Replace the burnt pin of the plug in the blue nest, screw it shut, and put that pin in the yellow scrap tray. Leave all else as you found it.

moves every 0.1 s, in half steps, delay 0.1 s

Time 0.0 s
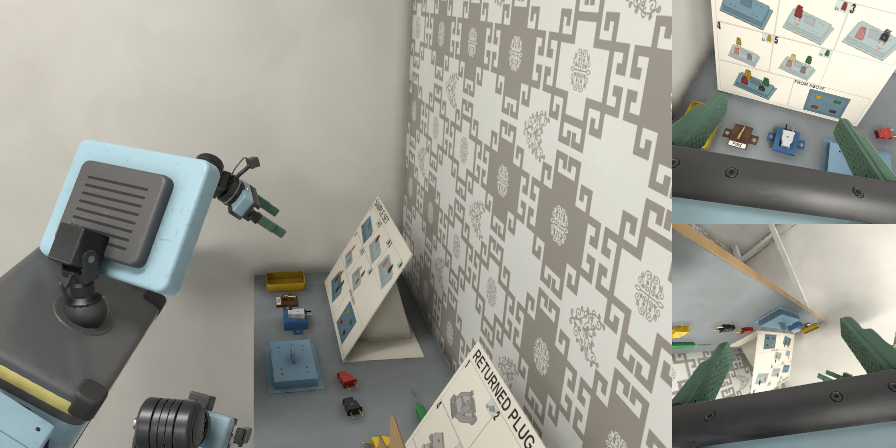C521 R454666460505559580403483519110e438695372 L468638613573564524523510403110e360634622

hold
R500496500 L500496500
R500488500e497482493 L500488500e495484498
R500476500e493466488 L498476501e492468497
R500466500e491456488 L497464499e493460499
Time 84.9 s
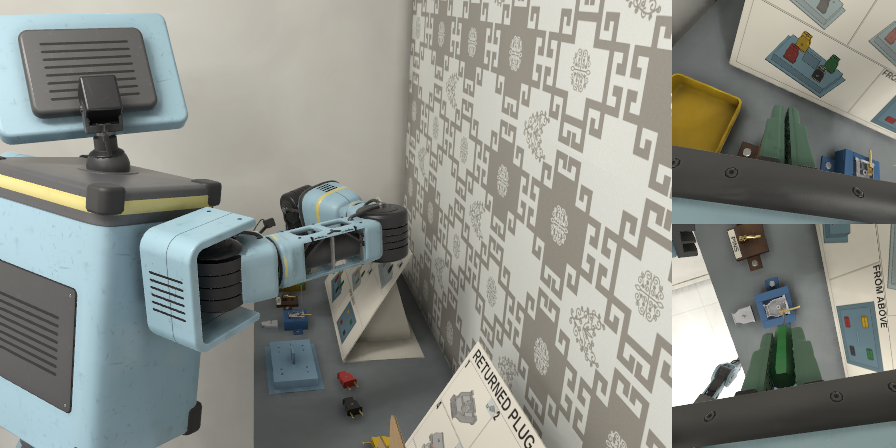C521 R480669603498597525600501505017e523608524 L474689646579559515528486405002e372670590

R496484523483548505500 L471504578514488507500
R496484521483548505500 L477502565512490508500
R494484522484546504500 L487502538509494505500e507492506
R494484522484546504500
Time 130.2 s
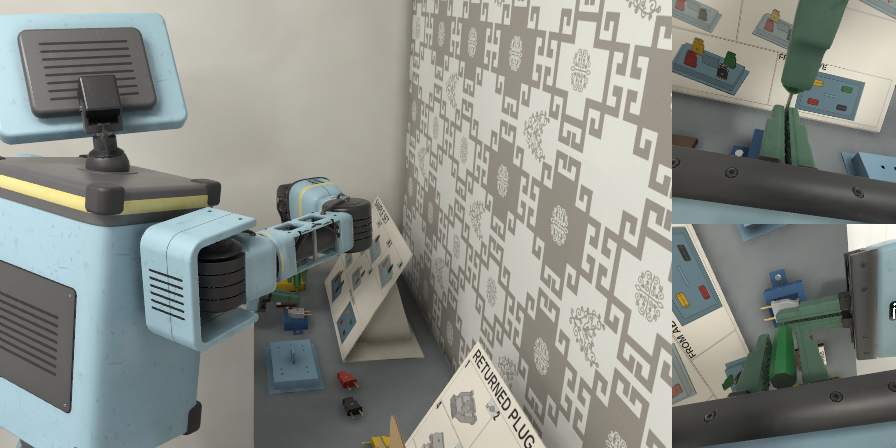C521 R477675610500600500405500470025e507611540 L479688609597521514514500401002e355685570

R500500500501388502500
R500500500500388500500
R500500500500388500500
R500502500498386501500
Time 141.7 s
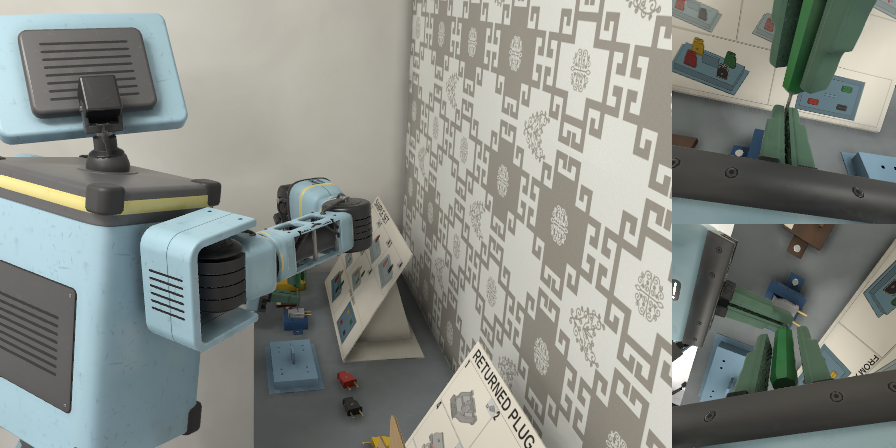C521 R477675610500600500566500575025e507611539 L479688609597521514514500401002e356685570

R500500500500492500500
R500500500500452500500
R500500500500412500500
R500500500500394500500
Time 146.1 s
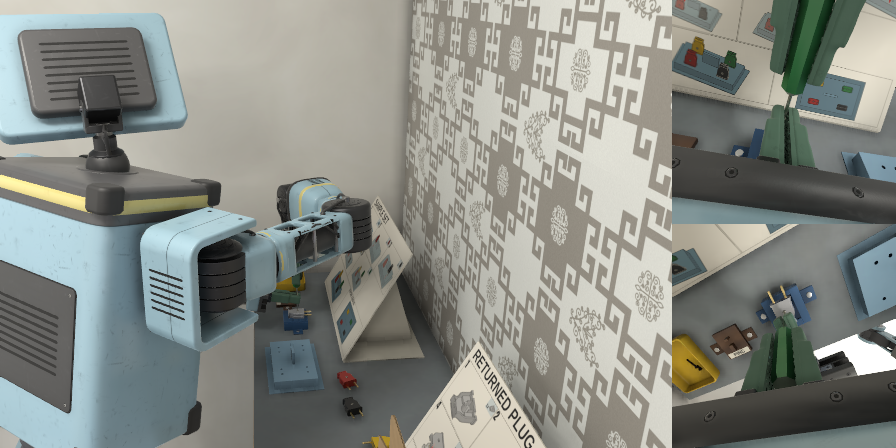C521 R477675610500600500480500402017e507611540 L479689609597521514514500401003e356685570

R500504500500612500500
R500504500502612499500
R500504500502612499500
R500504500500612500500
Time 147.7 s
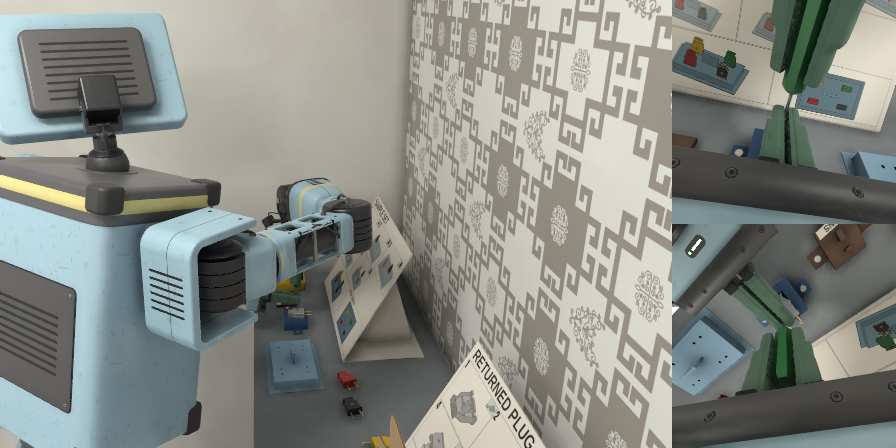C521 R477675610500600500542500591017e508611539 L479688609597521513514500401002e355685570

R500504500500522500500
hold
hold
R500502500
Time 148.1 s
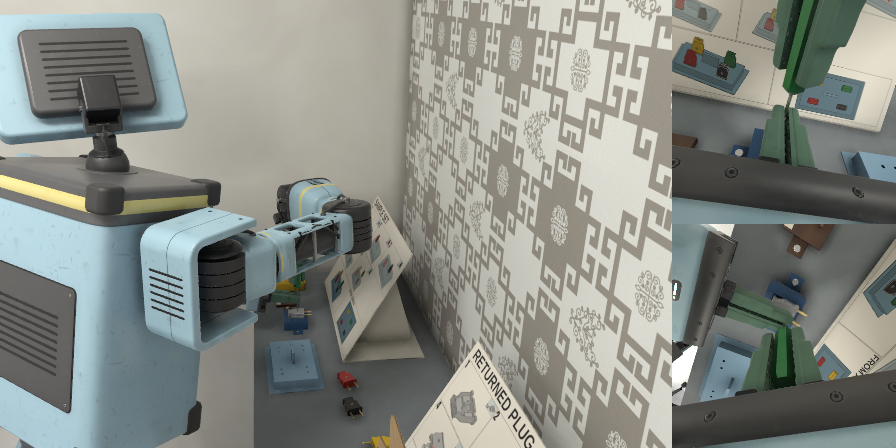C521 R477675610500600500567500575017e507611539 L479688609597521513514500401002e355685570

R500500500500498500510
R500500500500498500508
hold
R500500500500500500500
R500500500500492500500
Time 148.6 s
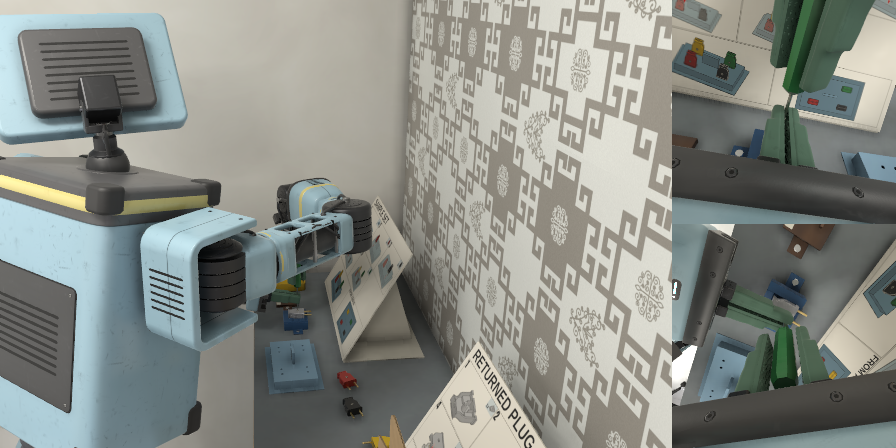C521 R477675610500600500566500575025e507611539 L479688609597521514514500401002e355685570

R500500500500454500500
R500500500500412500500e500492500
R500500500500392500500
R498500501500390500500
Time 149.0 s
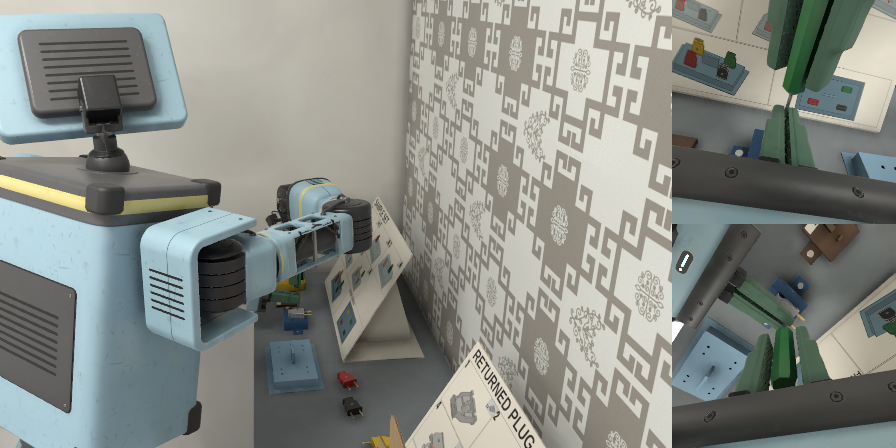C521 R477675610500600500537500593025e507610539 L479688609597521514514500401002e355685570

R500500500500390500500
R500500500498388501500
R501500502498388501500
R498500501501388502500
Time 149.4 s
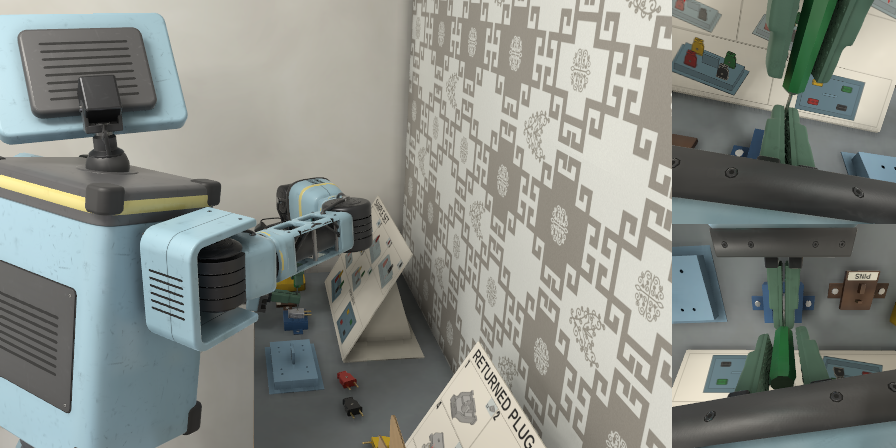C521 R477675610500600500455500589025e507610539 L479688609597521514514500401002e355685570

R500500500501390502500
R502500499500390500500
R500500500500388500500
R500500500498388501500
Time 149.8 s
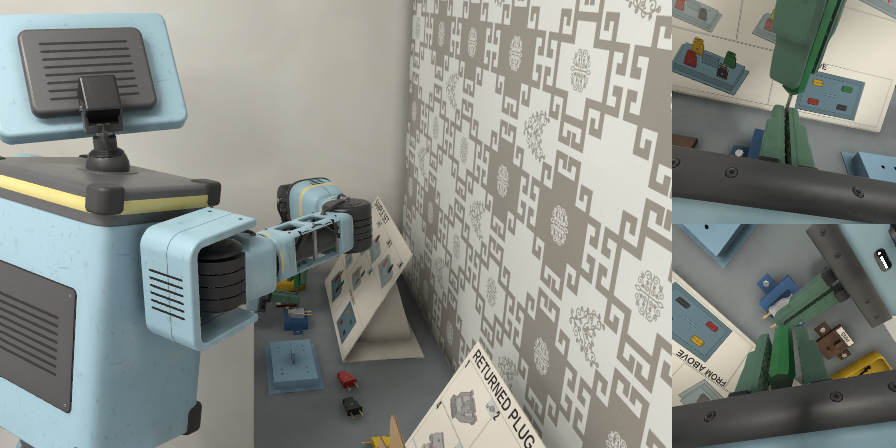C521 R477675610500600500403500526025e507611539 L479688609597521514514500401002e355685570

R500500500498390501500
R500500500500390500500
R500502500500388500500
R500502500500388500500
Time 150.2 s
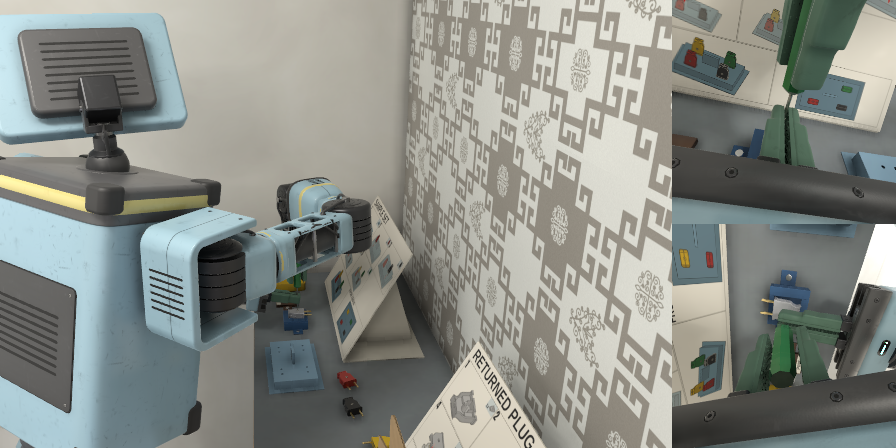C521 R477675610500600500417500445025e507611539 L479688609597521514514500401002e355685570

R500500500499390503500
R500500500499390503500
R500500500500388500500
R500500500500388500500
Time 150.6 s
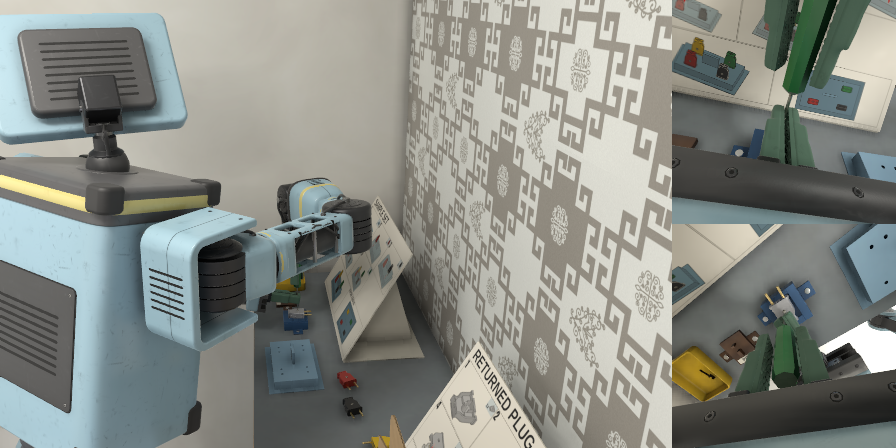C521 R477675610500600500497500400025e507611539 L479688609597521514514500401002e355685570

R500500500500390500500
R500500500500390500500
R500500500500388500500
R500500500498388501500
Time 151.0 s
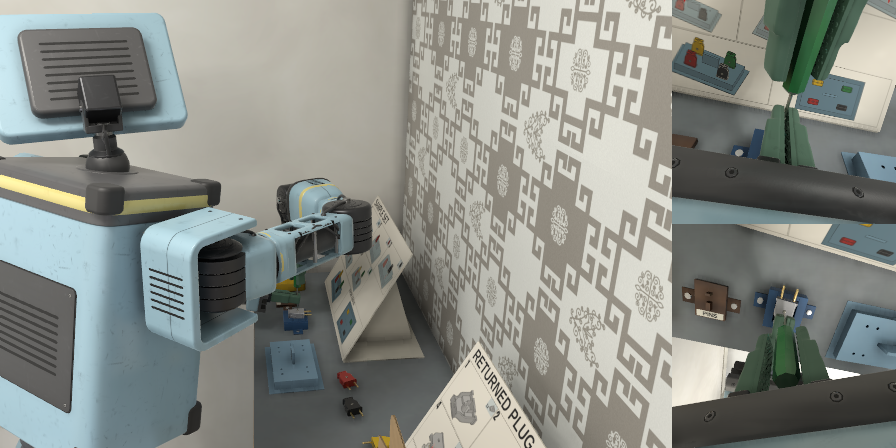C521 R477675610500600500573500431025e508611539 L479688609597521514514500401002e355685570

R500500500498390501500
R500500500500398500500e500492500
R500500500500436500500
R500500500500478500474
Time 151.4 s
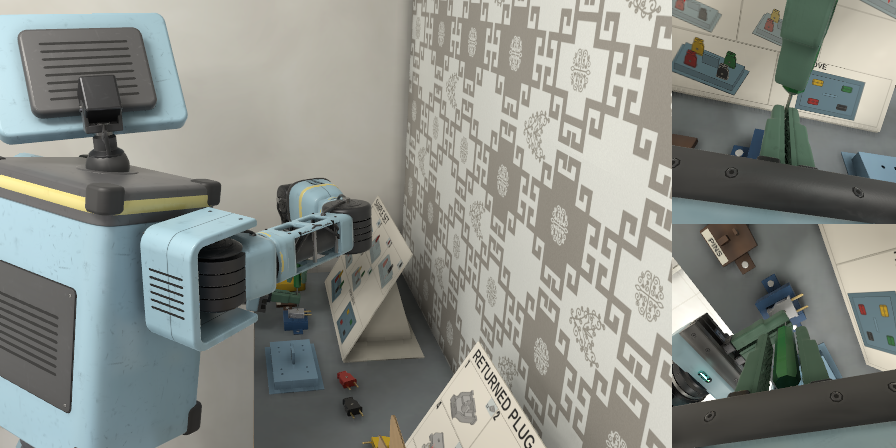C521 R477675610500600500600500496025e507611539 L479688609597521514514500401002e355685570

hold
R500500500500500500500
hold
R500500500500508500500
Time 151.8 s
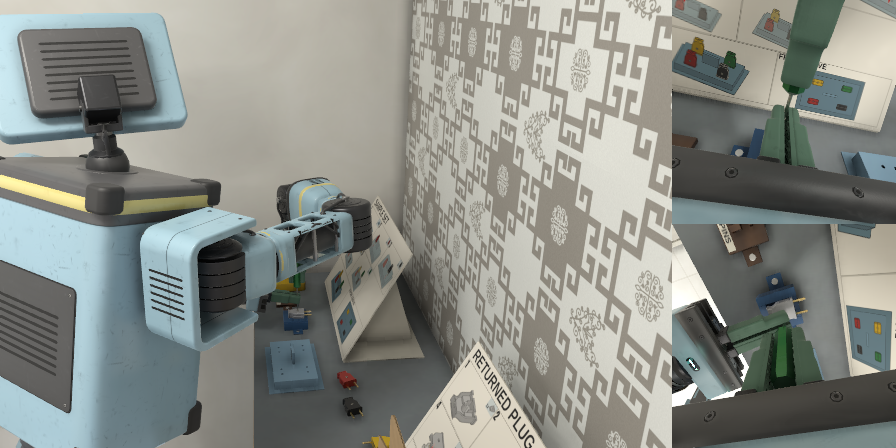C521 R477675610500600500600500506017e507610539 L479688609597521514514500401002e355685570

R500502500500546500500
R500504500500588500500
R500504500500608500500
R500504500500612500500
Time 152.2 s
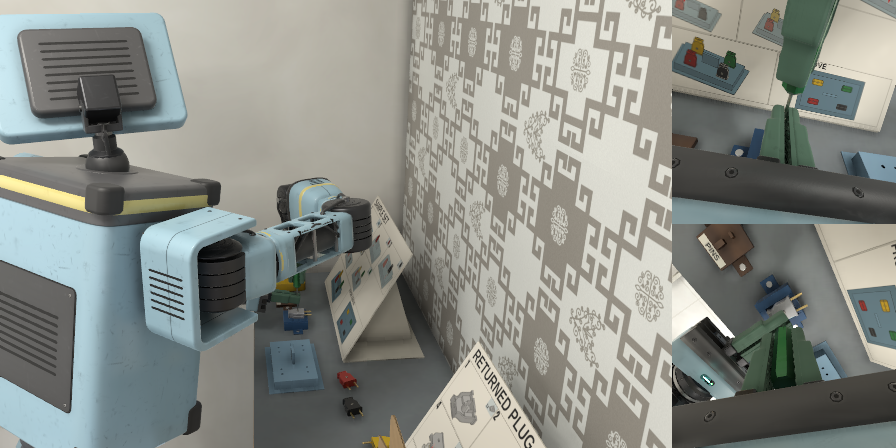C521 R477675610500600500596500472017e507611539 L479688609597521513514500401002e355685570

R500502500500612500500
R500502500500610500500
R500502500502610499500
R500502500502612499500
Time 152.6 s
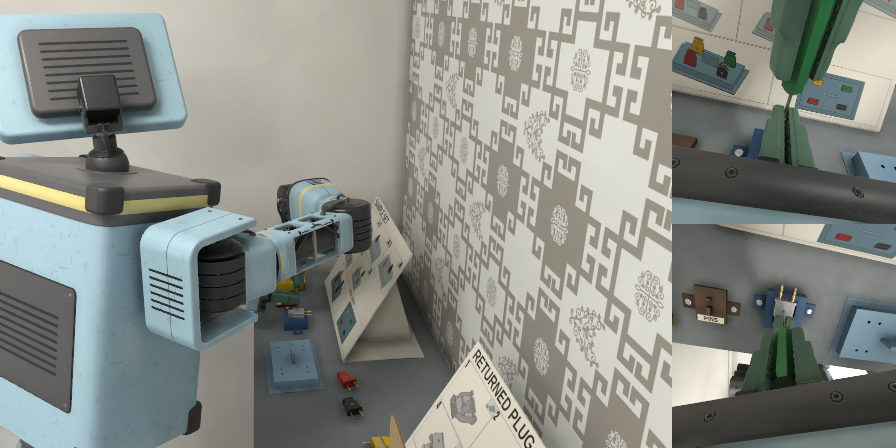C521 R477675610500600500543500410017e507611539 L479688609597521513514500401003e355685570

R500502500500612500500
R501502502500612500500
R498502501500610500500
R500502500500610500500e501496502
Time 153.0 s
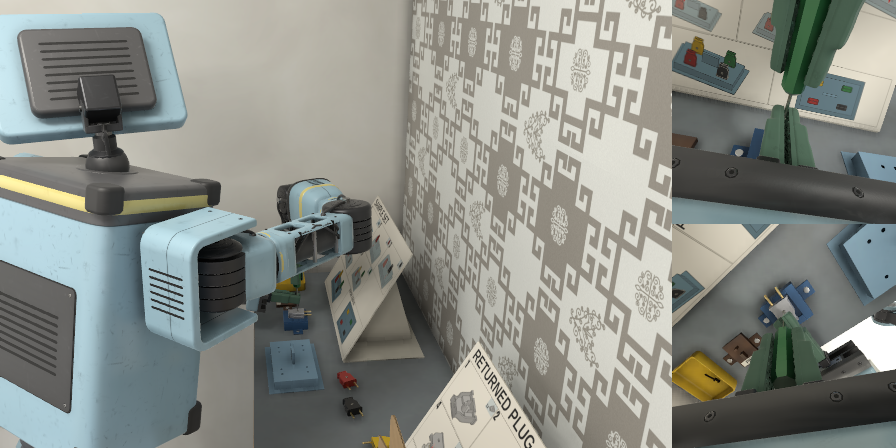C521 R477675610500600500451500413017e507611539 L479688609597521513514500401003e356685570

R500502500500612500500
R500502500500612500500
R500502500500610500500
R501502502500610500500
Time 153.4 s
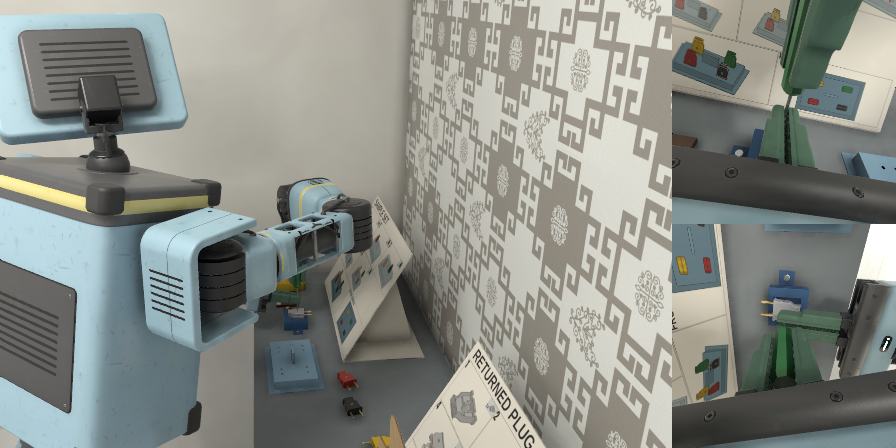C521 R477675610500600500405500469017e508611539 L479688609597521514514500401003e356685570

R501502502500612500500
R500502500499612498500
R500502500501612497500
R500502500502612499500
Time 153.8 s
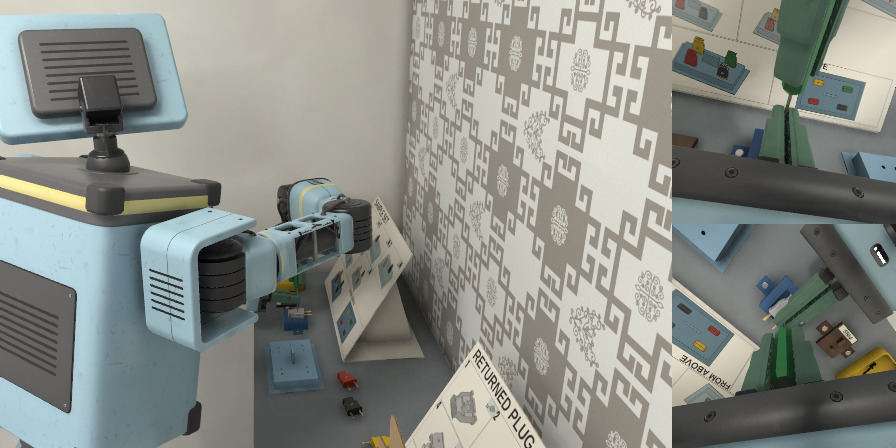C521 R477675610500600500414500550017e507611539 L479689609597521514514500401002e356685570

R501502502500610500500
R501502502500610500500
R500502500500612500500
R500502500500612500500e500494500
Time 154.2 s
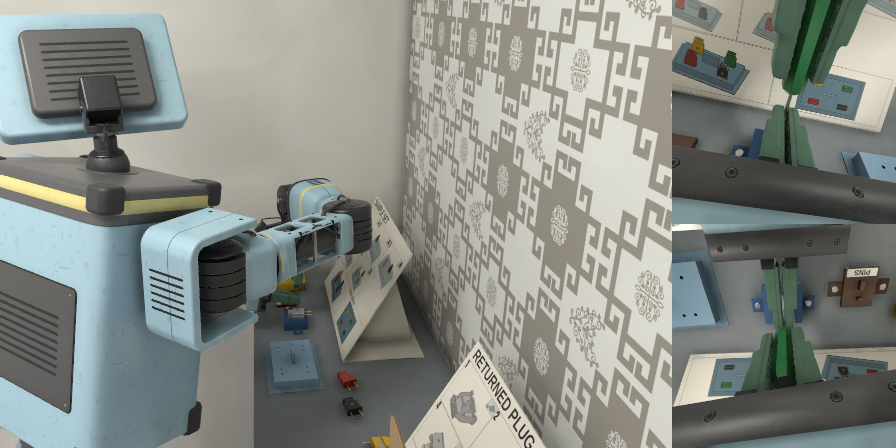C521 R477675610500600500480500598017e507611539 L479689609597521514514500401002e356685570

R500502500500612500500
R500502500500604500500
R500502500500564500500
R500502500500522500500
